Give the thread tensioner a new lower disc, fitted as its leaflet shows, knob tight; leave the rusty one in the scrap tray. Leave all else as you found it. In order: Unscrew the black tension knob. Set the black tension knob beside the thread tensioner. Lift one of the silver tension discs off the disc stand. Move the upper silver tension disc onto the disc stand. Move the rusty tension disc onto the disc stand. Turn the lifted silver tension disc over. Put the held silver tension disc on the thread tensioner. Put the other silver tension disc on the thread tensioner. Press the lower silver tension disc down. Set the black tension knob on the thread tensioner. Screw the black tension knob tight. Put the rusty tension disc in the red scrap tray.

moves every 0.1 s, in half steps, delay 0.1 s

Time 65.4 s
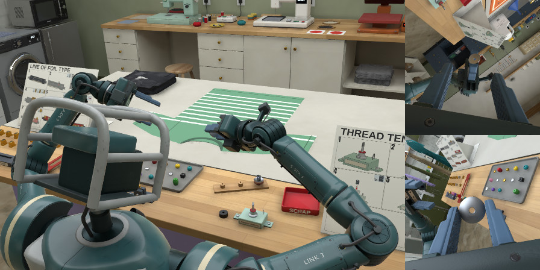C525 R500622506445537575573566521032e572634410 L458612524587543478549424543050e366645514

R532554493476508472500 L462520520531514519500
R532554493476508472500e496476499 L461522522531514519500
R532554493475510471500 L459520521531516519500
R532554493475510471500 L459520521530516517500
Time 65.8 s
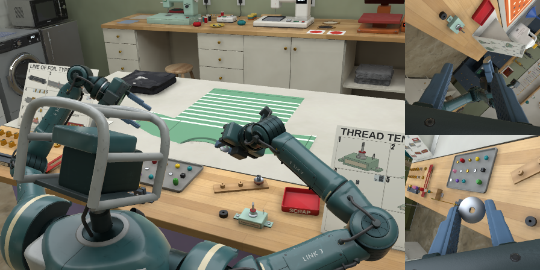C525 R507632504458556571584554508032e572632409 L451616528580557480561424522050e366643514

R533554491476510472500 L459520521530514517500
R536552491476510472500 L458520522531514519500
R535552490475510471500 L461518522530514517500
R533550491475508471500 L466516519524512515500
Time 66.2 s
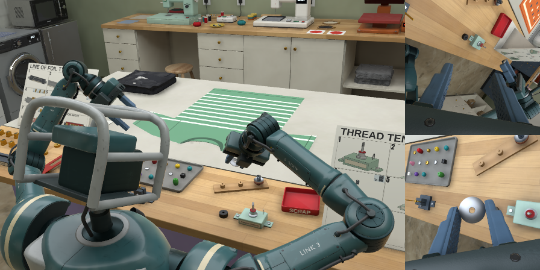C525 R515644503479577561594533491032e570627412 L441620533568572487572431496050e366640513

R533552491474508472500 L474514515519510511500e490488494
R535552490475510474500 L485506508512506507500e488488493
R532550490476510472500
R526548491479508475500 L500500500
